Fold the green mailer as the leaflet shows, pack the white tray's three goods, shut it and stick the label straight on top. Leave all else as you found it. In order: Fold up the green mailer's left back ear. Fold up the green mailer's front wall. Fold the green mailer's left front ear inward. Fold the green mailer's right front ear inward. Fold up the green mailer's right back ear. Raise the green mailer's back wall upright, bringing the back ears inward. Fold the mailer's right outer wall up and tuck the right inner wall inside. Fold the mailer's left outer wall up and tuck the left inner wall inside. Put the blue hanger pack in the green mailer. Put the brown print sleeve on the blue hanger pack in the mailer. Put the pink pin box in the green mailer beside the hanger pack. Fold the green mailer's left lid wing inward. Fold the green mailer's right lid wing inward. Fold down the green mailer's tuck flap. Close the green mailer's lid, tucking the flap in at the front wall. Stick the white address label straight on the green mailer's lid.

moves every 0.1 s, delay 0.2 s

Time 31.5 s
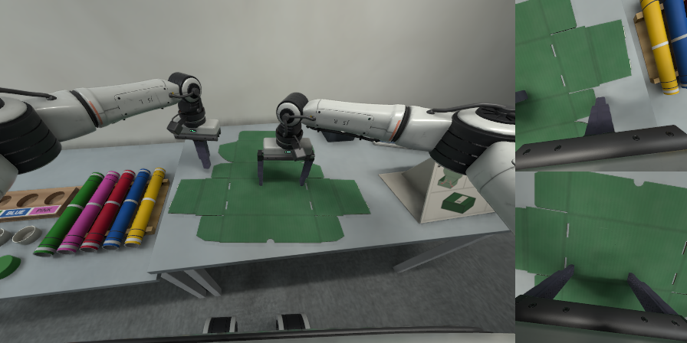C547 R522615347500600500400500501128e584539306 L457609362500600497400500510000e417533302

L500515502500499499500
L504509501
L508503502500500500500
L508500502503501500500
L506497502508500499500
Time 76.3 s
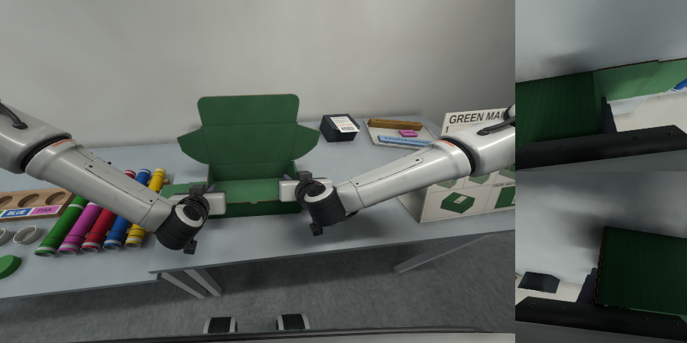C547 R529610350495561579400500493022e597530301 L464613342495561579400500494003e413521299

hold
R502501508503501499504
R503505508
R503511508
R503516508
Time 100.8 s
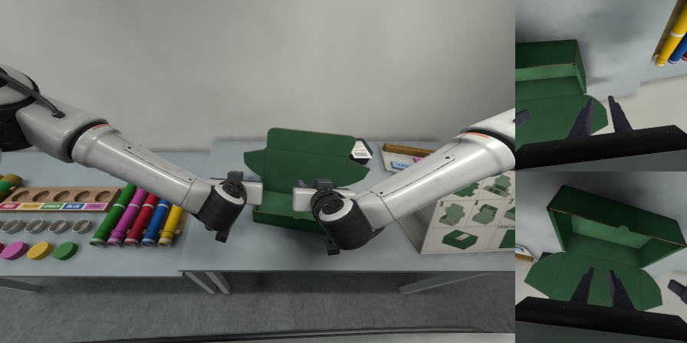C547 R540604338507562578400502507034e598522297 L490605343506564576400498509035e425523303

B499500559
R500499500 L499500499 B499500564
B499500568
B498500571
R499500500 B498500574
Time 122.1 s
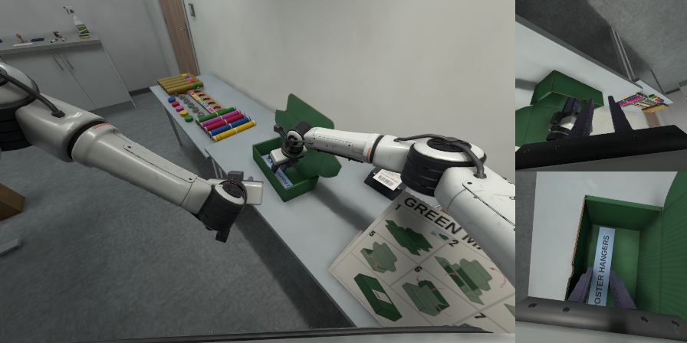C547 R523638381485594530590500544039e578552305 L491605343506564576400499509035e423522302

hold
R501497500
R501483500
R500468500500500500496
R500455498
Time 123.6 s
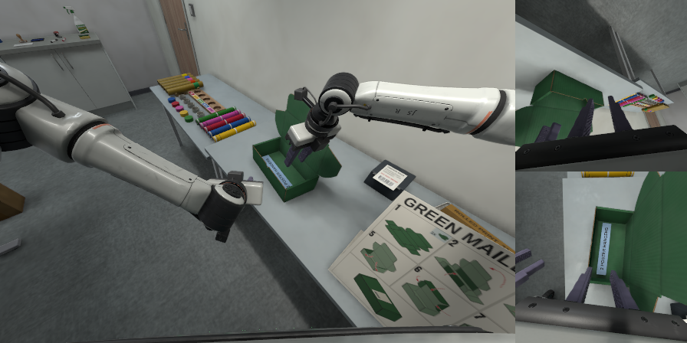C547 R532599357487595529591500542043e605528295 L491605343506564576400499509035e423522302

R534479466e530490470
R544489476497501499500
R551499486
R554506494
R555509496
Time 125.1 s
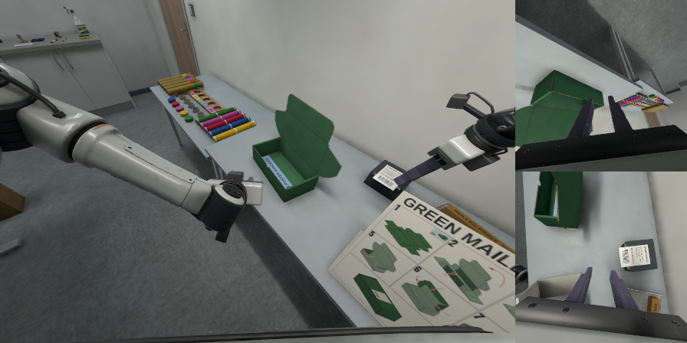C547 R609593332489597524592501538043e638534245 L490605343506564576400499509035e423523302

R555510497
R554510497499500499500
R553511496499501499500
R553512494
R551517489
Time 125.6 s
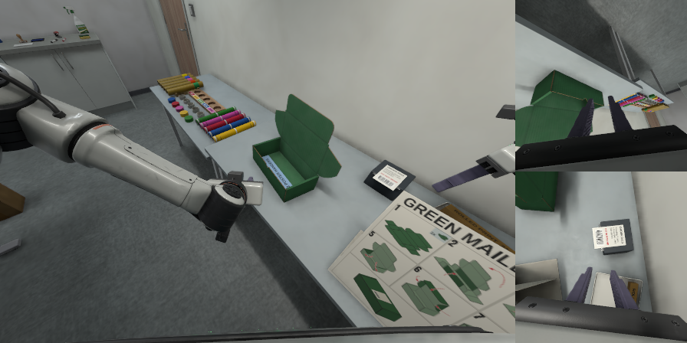C547 R639599331490597523593501537043e639535241 L490605343506564576400499509035e423523302

R547521484
R543526478
R540529474
R538530472
R534528474
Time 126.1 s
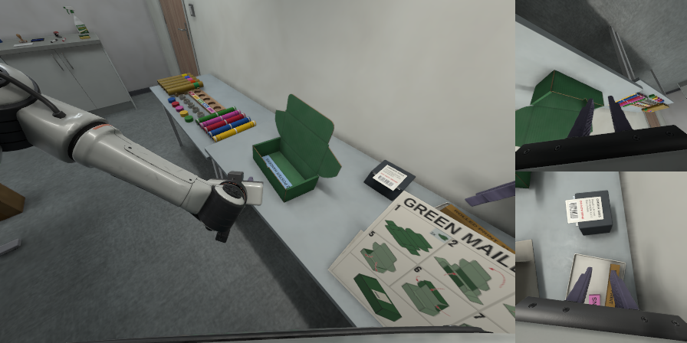C547 R665609323490597522593501537043e639536241 L491605343506564576400499509035e423523302

R521517484500500499500
hold
hold
hold
hold
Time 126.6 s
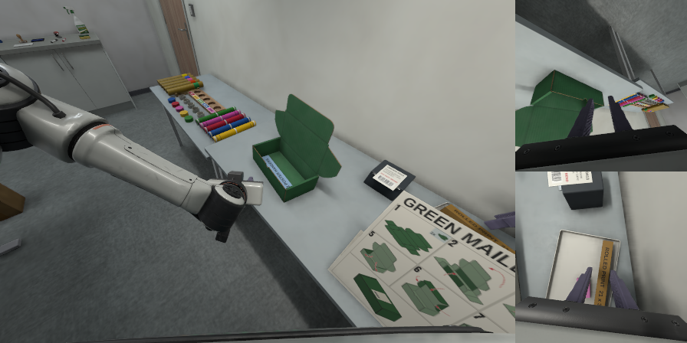C547 R679620313490597522593501537043e639537242 L490605343506564576400499509035e423523302

hold
hold
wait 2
R508508494
R515513489
R513511490
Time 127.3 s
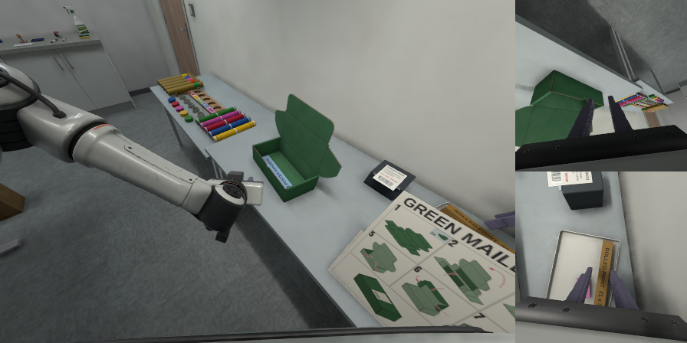C547 R679620313491597522593500537043e639537241 L491605343506564576400499509035e423523302

R506505495
hold
R500500500
hold
hold
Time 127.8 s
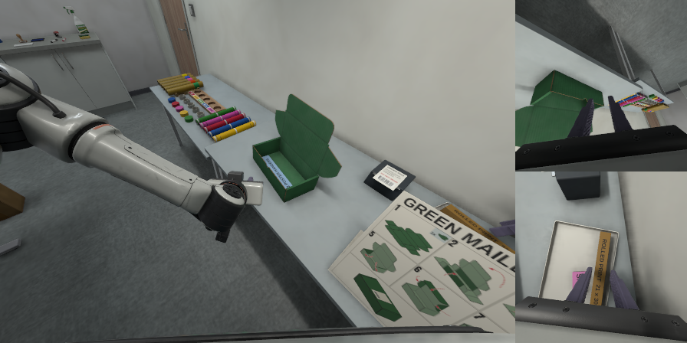C547 R684624309491597522593500537043e638538244 L491605343506564576400499509035e423523302

R500509500
R500518501
R500522502
R500521501
R500518500
R500513500
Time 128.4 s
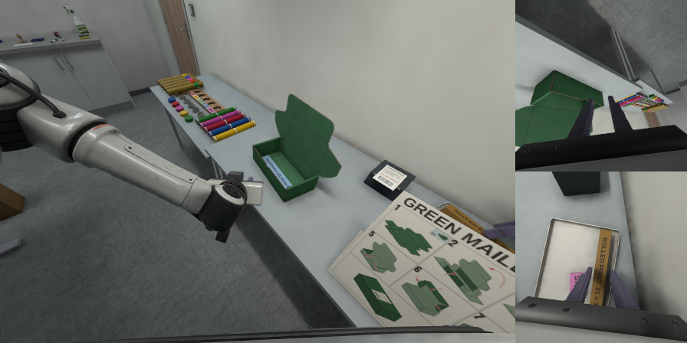C547 R684630310491597522593500537043e638540247 L490605343506564576400499509035e423523302

R500507500
hold
hold
R501500500500500500496
hold
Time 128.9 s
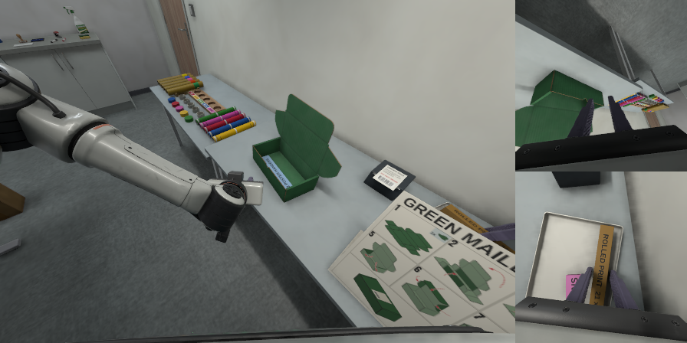C547 R684636310491597522593500537043e637543249 L491605343506564576400499509035e423523302

R500500500
hold
hold
R500500500500500500496
hold
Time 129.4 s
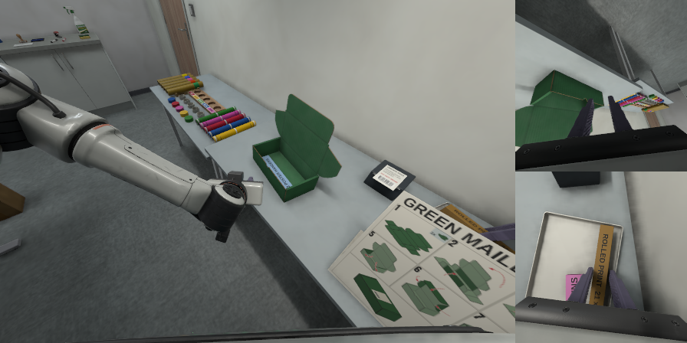C547 R684636310491597522593500537039e637543250 L491605343506564576400499509035e423523302

R500500500500500500496
hold
R500500500500500500496
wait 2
R500497500
R499483501
R497468502
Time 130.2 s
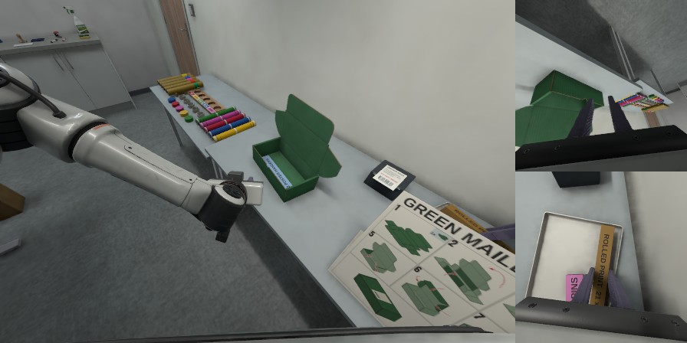C547 R684636310491597522593500537031e637543250 L491605343506564576400499509035e423523302

R489458508
R480455514
R474456520500499500500
R471458522
R470460523500499501500
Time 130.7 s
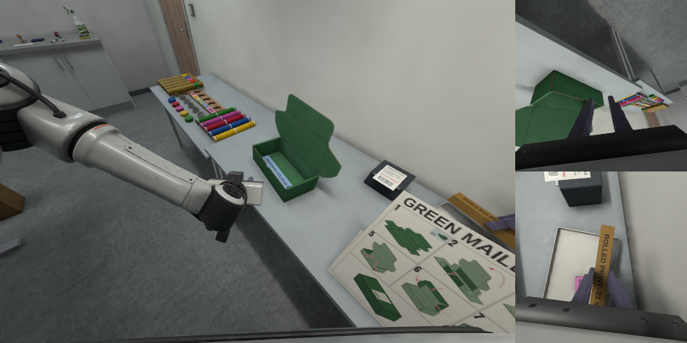C547 R679619313491597522593500537031e639537242 L490605343506564576400499509035e423523302

R470460523
R470460523
R469459523
R469460522500499500500
R467462521
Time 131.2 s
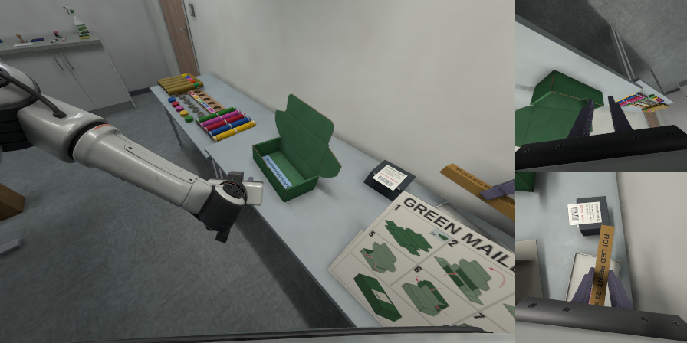C547 R665599324491597522593500538031e639535242 L490605343506564576400499509035e423523302

R462465519
R457469515500499501500e496492514
R453474511e497492510
R450478507500499500500e497493508
R448482505
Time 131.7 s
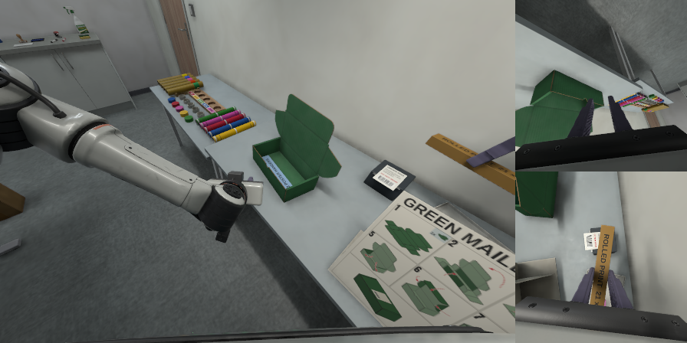C547 R644577336491597522592500539031e637532250 L491606343506564576400499509035e423523302

R447483504500499501500
R447483504
R448483503500499501500
R447483504500498501500
R447483503
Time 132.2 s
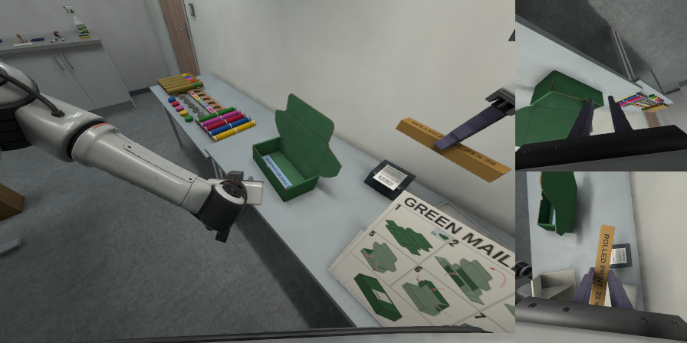C547 R615566339491597522592500540031e635528256 L491605343506564576400499509035e423522302

R447483504
R447483504500499500500
R447483503
R447483504
R448483504500499501500e477483527
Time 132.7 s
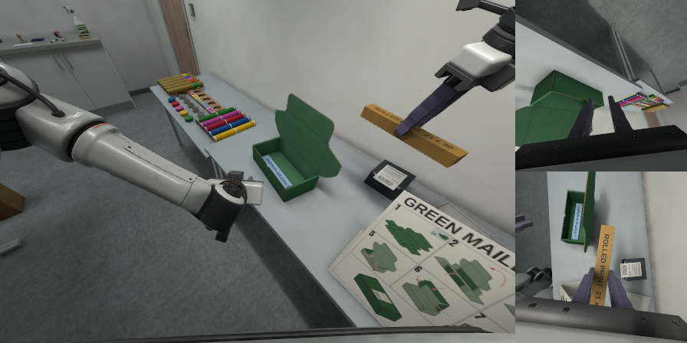C547 R586557341490597522591500542031e629523269 L490605343506564576400499509035e423522302

R448483504e474481526
R447483503500499501500
R447484504500499500500
R447487506500499500500
R449494509
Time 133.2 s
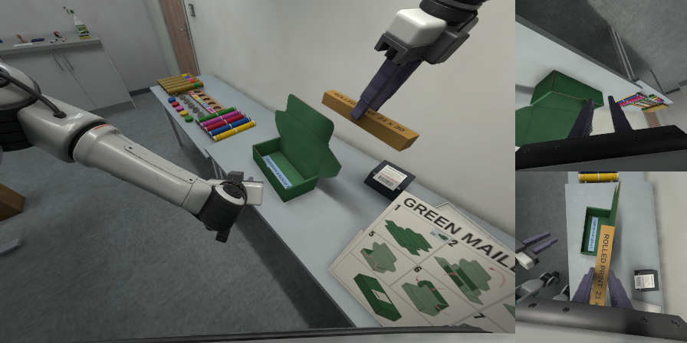C547 R557548343489597521590500543031e615515284 L490605343506564576400499509035e423523302

R458512515501499501500
R468531521
R481543524
R490548525
R494549525
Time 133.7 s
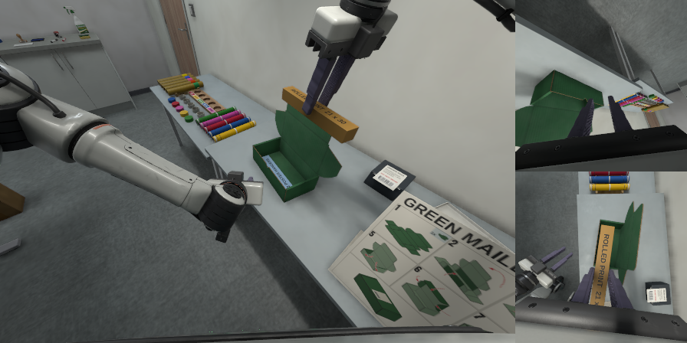C547 R533550350489597521590500544031e598513296 L491605343506564576400499509035e424523302

R494549524
R493550524
R494546523
R497528514
R500509505
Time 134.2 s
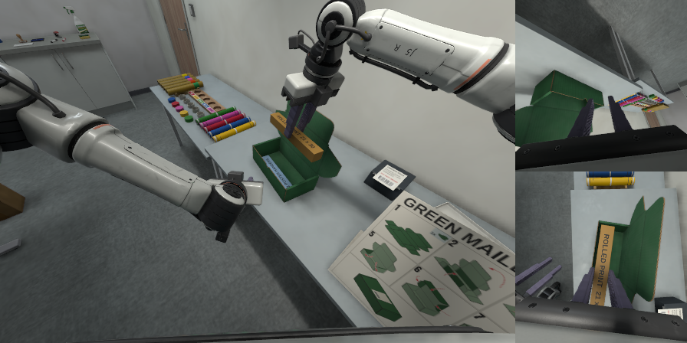C547 R528577363489597521590501544031e592525302 L491605343506564576400499509035e423523302

hold
hold
hold
hold
R500499499
hold
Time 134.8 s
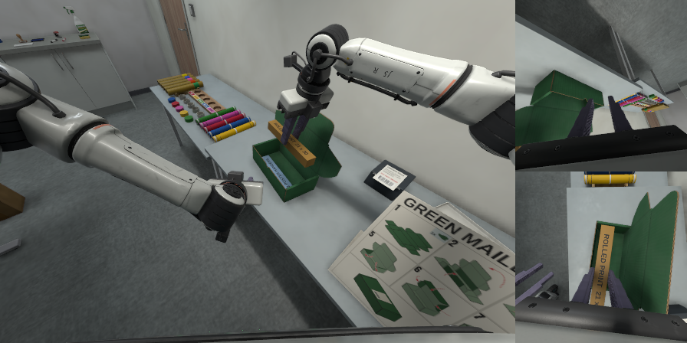C547 R527584367489597521590501544031e590528303 L491605343506564576400499509035e423522302

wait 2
R497520510e493505503
R494541520
R493551525
R493549524
R494540519
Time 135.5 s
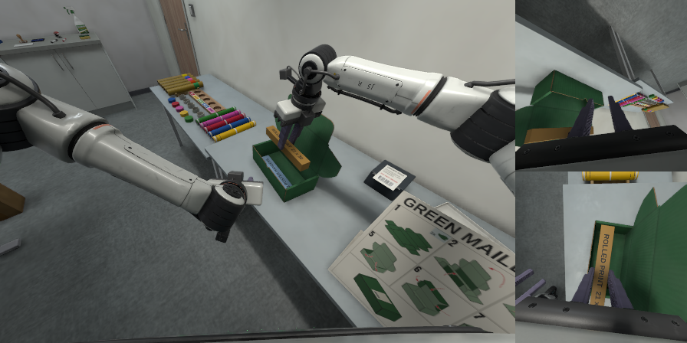C547 R525596372489597521590501544031e587531304 L490605343506564576400499509035e423523302

R496529515
R498517509
R499508504
hold
hold
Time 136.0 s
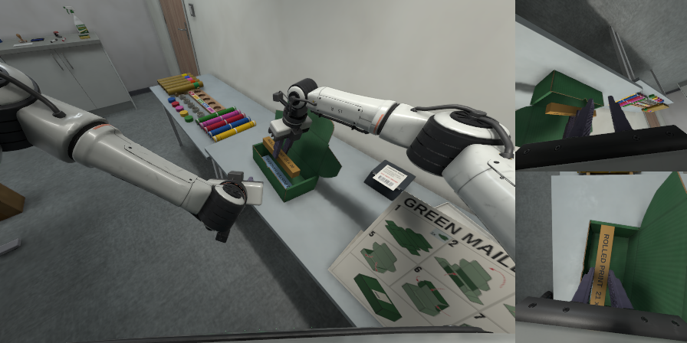C547 R523612380489597521590501544031e577541307 L491605343506564576400499509035e423522302

hold
R500510500
R499522500
R499532500
R499535500
R499532499
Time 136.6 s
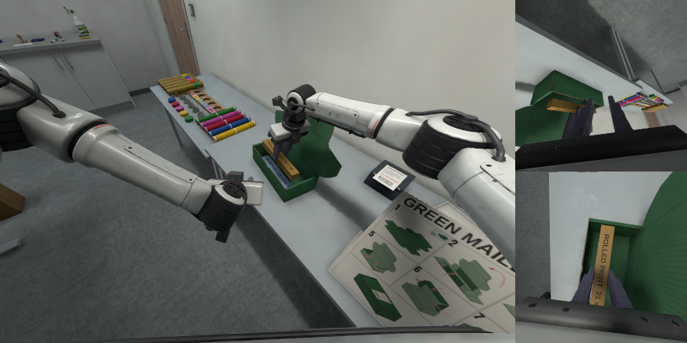C547 R523617381489597521590501544031e576544307 L491605343506564576400499509035e423523302

R500525500
R500516500
R500508500500500500510
R500503500500500500507
R500501500
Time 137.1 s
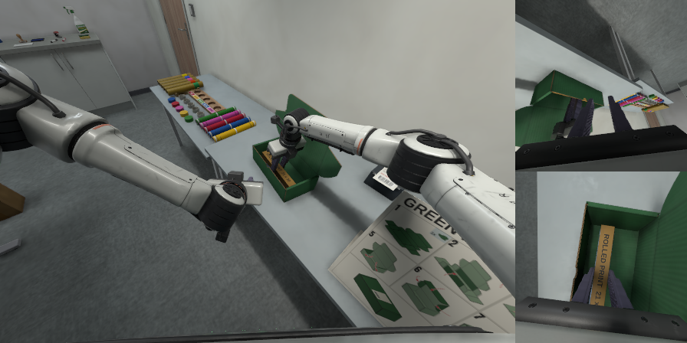C547 R523632380489597521590501544031e573551306 L491605343506564576400499509035e423523302

hold
hold
hold
R500497500
R500484500
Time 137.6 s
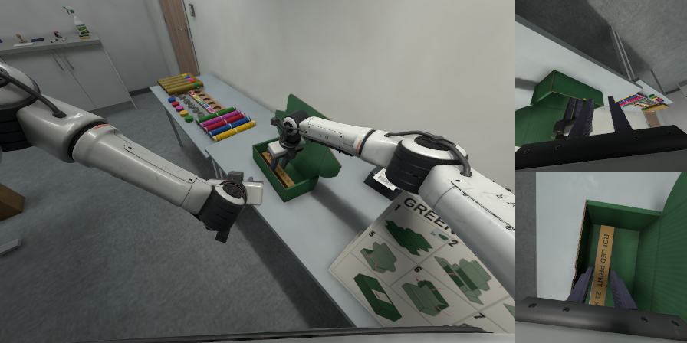C547 R523633381489597521590501544041e572552306 L491605343506564576400499509035e423523302

R501469499500501500513
R504457496500505500500
R507451490500510500500
R511450484501516500500
R515452479501521499500
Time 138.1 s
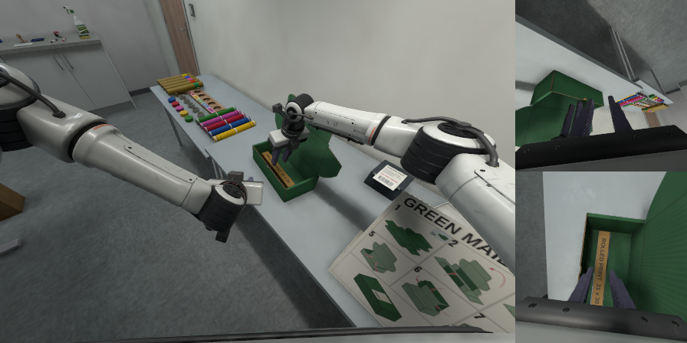C547 R524618379490597522592500539038e576545306 L491605343506564576400499509035e423523302

R517453477500523500500
R517454477500523500500
R517454477500523500500
R517454477500524500500
R517453476500524500500
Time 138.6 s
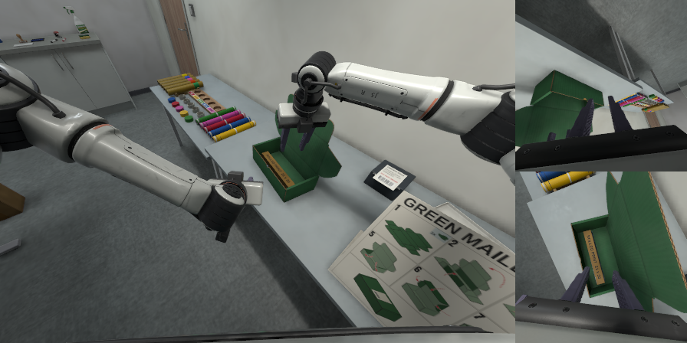C547 R532592368500596527600500501054e590531303 L490605343506564576400499509035e423523302

R517453476500524499500
R517453476500524499500e505474492
R517455475500524500500e504472491
R524461474500526500500e509467485
R533471473500528499500e514465479
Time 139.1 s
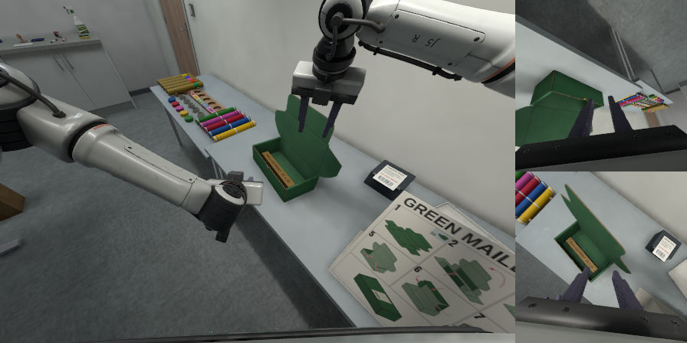C547 R541566355512596526590501457054e596518299 L491605343506564576400499509035e423523302

R541490474500526499500e522476476
R546509477500524499500e527491477
R547520480499522499500e529504480
R546524481499520499500e529512481
R546527482500519499500e528516481
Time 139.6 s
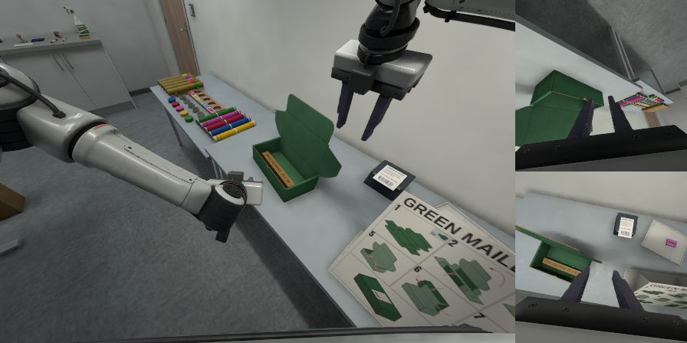C547 R562560341524595519560501420054e606505288 L491605343506564576400499509035e423523302

R546527482500519499500e527517479
R545526482500519499500
R545526482500519499500
R545526481500519499500
R545526481500519498500
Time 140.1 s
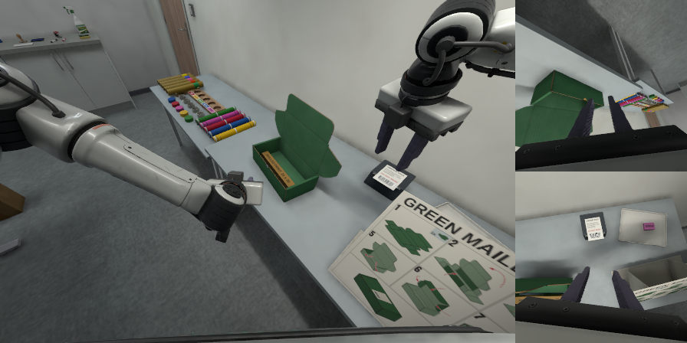C547 R587574331530595509528501404054e621513276 L491605343506565576400499509035e423522302

R545525482500519498500
R545526482500519499500
R545526482500519499500
R545526481499519499500
R544526481499519499500
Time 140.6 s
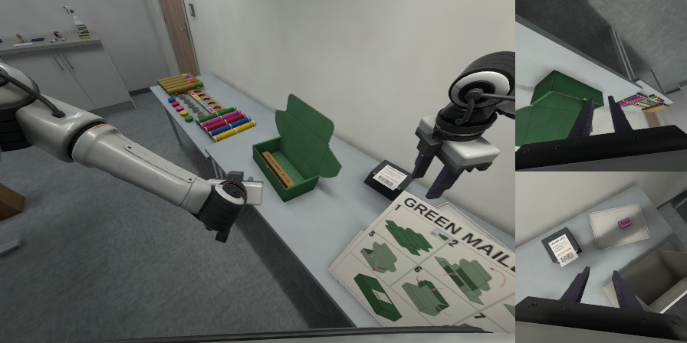C547 R612589321533594498491501400054e632524262 L491605343506564576400499509035e423522302

R544526482499519499500
R544525482500519499500
R544525481500519499500
R544526482500519498500
R543526482499519498500
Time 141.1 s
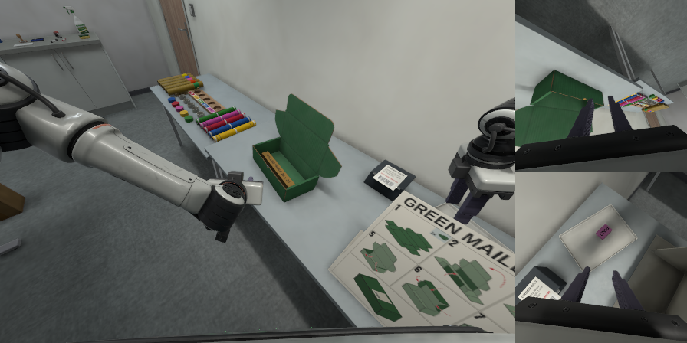C547 R636603310530594485456499410054e637531250 L491605343506564576400499509035e423522302

R543526482499519499500
R540524483500517499500
R525514489501510499500
R508504497
R500500501500500499500
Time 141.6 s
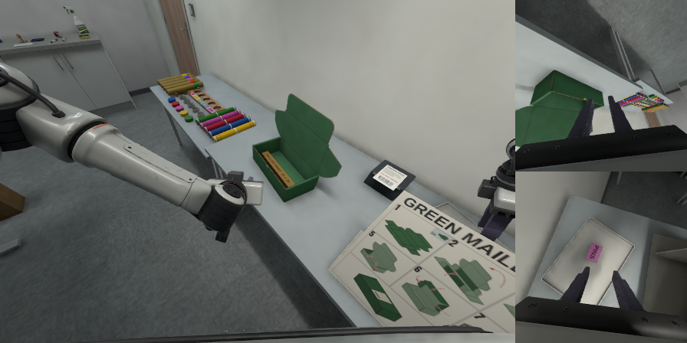C547 R659617301525593474428499430054e638535246 L490605343506564576400499509035e423522302

hold
R500500500500500500500
R503501499500501500500
R518510493500508500500
R533521487500515500500
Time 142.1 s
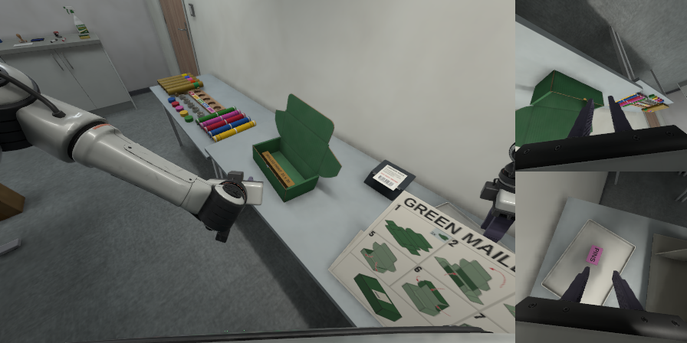C547 R659617300525593474428500431054e638535246 L490605343506564576400499509035e423522302

R534521486500515499500e499501510
R525515489500511499500e499500510
R514508494500506499500e499500507
R507503498500503500500
R502501500
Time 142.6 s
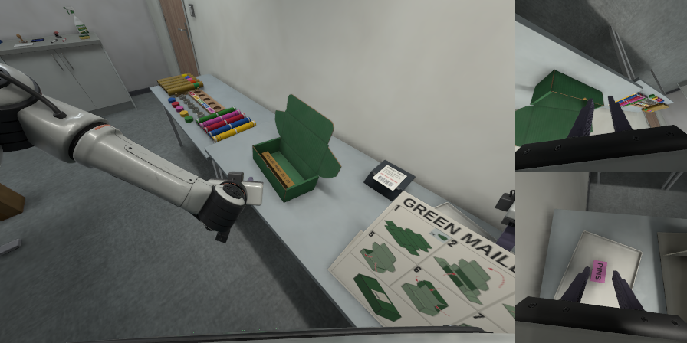C547 R674626294519593468414500449054e637536250 L491606343506564576400499509035e423523302

hold
hold
hold
R500509500
R500519500500499500500
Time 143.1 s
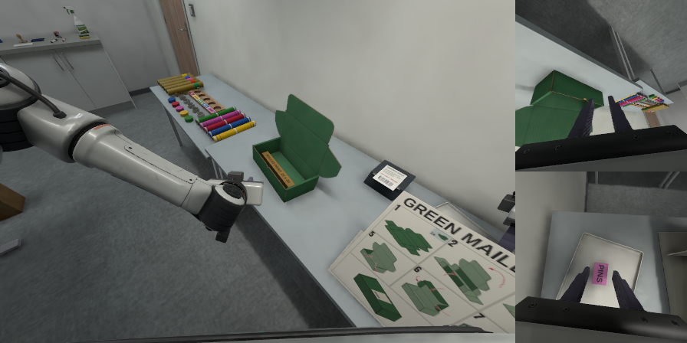C547 R675626294519593468414500450054e637536251 L491606343506564576400499509035e423523302

R501523499
R500522499500499500500
R500517500
R499513501
R500507500
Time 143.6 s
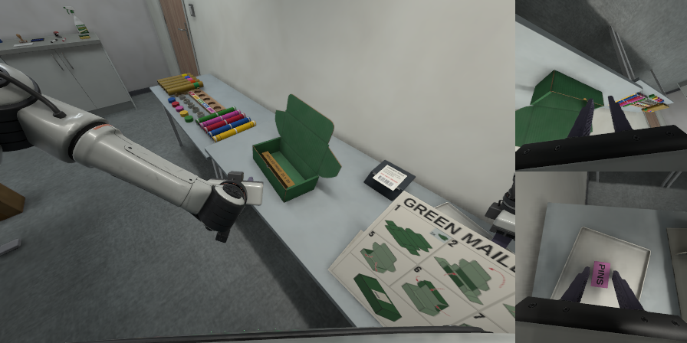C547 R675636294519593468414500449054e636538254 L490606343506564576400499509035e423523302

hold
R500500500
R500500501500500500496
hold
R500500500
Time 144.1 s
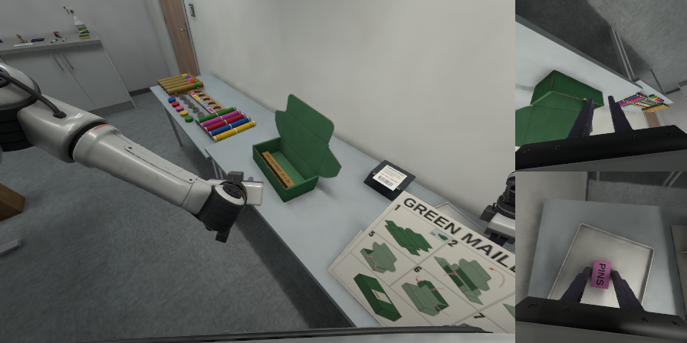C547 R675639294519593468414500449054e635539256 L490605343506564576400499509035e423523302

hold
hold
R500500500501500500496
hold
R500500500500500500496
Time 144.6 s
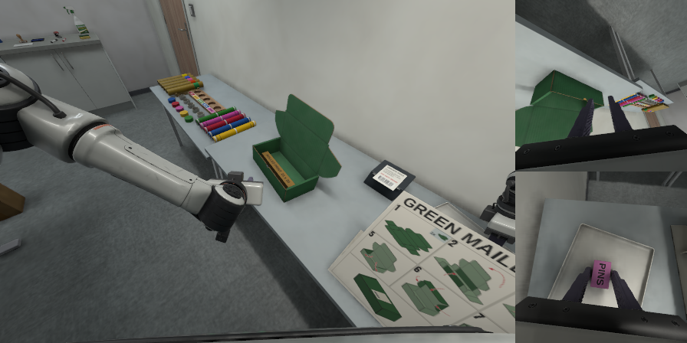C547 R675639294519593468414500449046e635539256 L491606343506564576400499509035e423523302

hold
R500500500500500500496
hold
hold
R500497500
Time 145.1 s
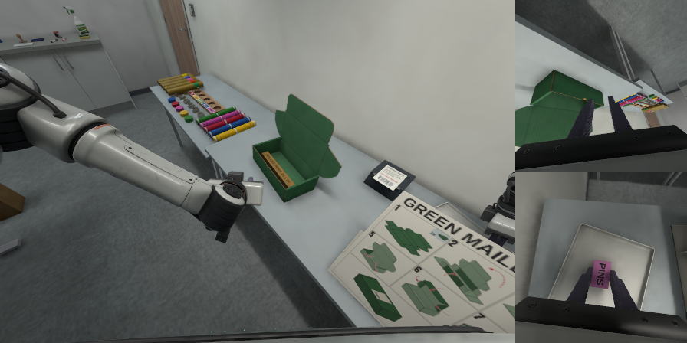C547 R675639294519593468414500449041e635539255 L491606343506564576400499509035e423523302

R499484500500500500496
R496469502500499500500
R483463507499495500500
R470463512499490500500
R462467516499488500500
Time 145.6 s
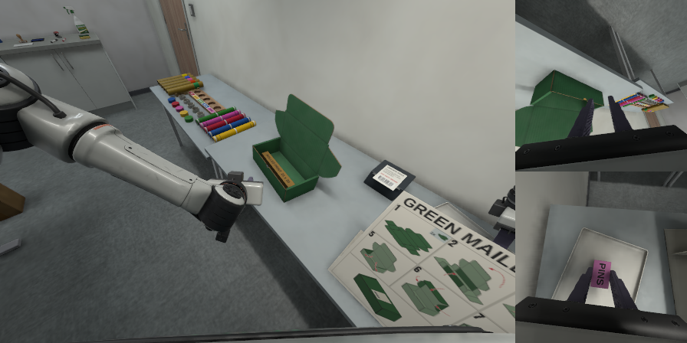C547 R673630295520593469415501447041e637537252 L490605343506564576400499509035e423523302

R458471517499487500500
R456473518499487500500
R456473519500487501500
R456473519500486501500e496491511
R456473518500486500500e495489516
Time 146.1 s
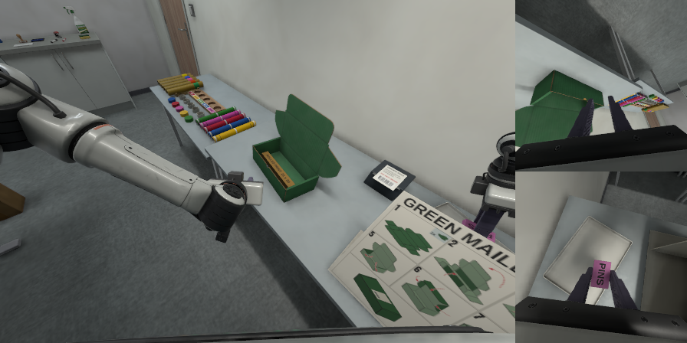C547 R654614303527593474428501430041e638534248 L490606343506564576400499509035e423523302

R456473518499487500500
R456473518499487501500
R455475519500487501500
R454478518500486501500
R451484518500485500500
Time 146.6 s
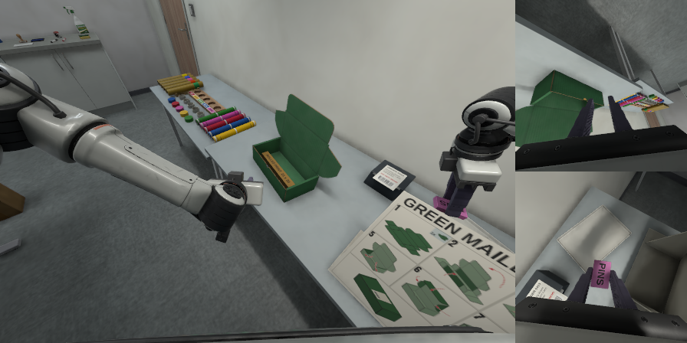C547 R627598314533593482451501413041e635529256 L491606343506564576400499509035e423523302

R448491516500486500500e482486531
R448501514499486500500e480489532
R448509512500486501500e479492530
R447514511500486501500e477498531
R448514510500487501500e474500531
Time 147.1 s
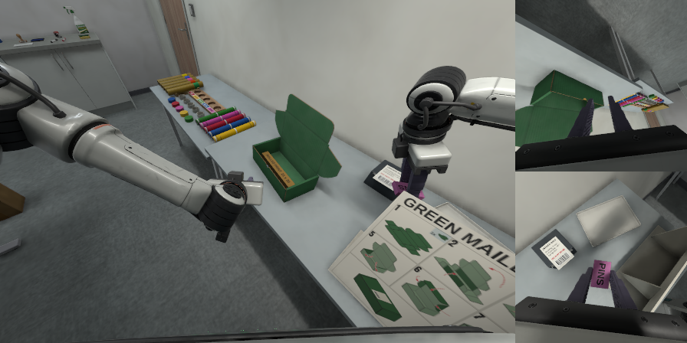C547 R600593323537592491476500403041e626523272 L491605343506564576400499509035e424523302

R447515510500487501500e471500531
R448516511500486501500e468501530
R448516513500486501500
R450516517500486501500
R455515526501486501500
